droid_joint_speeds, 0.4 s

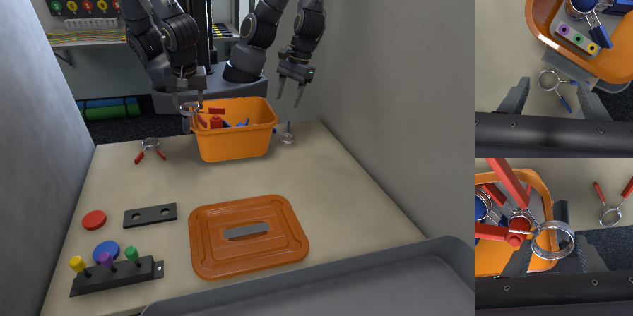R joints -22 25 -7 117 -12 58 34, 328 -126 191, -25 3 -97, -14 -99 0, 59. L joints 11 14 11 127 -18 36 -58, 358 191 177, 7 -21 -97, -94 -34 0, 65. Torso joints 526. Base. Camera 1025 -209 557, -72 25 -64, 32 95 1

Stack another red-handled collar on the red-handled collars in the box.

[-0.44, -0.01, -0.09, 0.25, 0.44, -0.47, 1.46, 0.52, 0.07, 0.30, -0.36, 0.17, -0.17, -0.70, 0.47, 0.41, 0.000, 0.000, 0.000, 0.000]
